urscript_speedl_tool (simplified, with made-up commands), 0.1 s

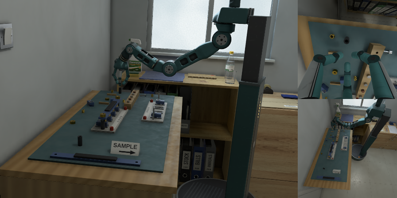R -161 469 2007, -3 100 2, 86 4 -51, 26, tips 0 -21 152, 18 11 152, -19 11 152. Base. Camera 1409, 1 27 96, 100 -5 0

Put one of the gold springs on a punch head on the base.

speedl(in_tool([0.045, -0.186, 0.065, 0.02, -0.02, -0.09]), a=5)
rq_move(210)
set_thumb([0.000, 0.000, 0.000])
set_index([0.000, 0.000, 0.000])
set_middle([0.000, 0.000, 0.000])
set_base([0.000, 0.000, 0.00])
